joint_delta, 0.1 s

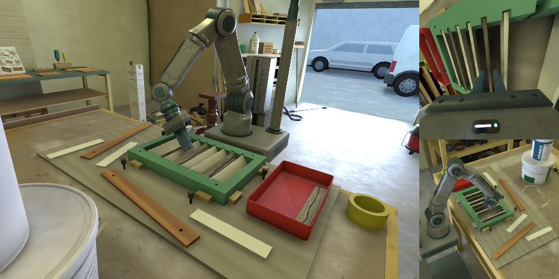R joints 1 23 -17 121 48 60 -52, 460 12 69, 0 57 -82, 0 -82 -57, 19. Torso joints 503. Base. Camera 1096 547 463, -76 -52 -40, -58 81 4

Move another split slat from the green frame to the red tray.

R494516513512523473486500 B500500500
